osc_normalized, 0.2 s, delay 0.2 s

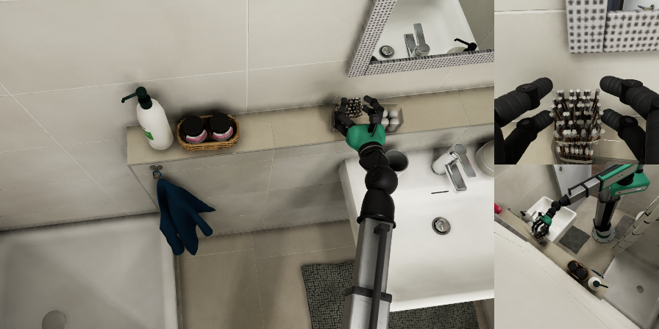R 510 -828 153, 66 -70 -26, -73 -68 0, 43, tips 18 -29 147, 18 30 147, -18 32 147, -18 -32 147. Camera 388 -199 1117, 23 -31 -92, -79 -61 0

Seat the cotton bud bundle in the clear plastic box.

[-0.092, -0.079, 0.001, 0.001, -0.003, -0.040, 0.31, 0.000, 0.000, 0.000, 0.000, 0.000, 0.000, 0.000, -0.007, -0.002, 0.000, 0.000, 0.000]
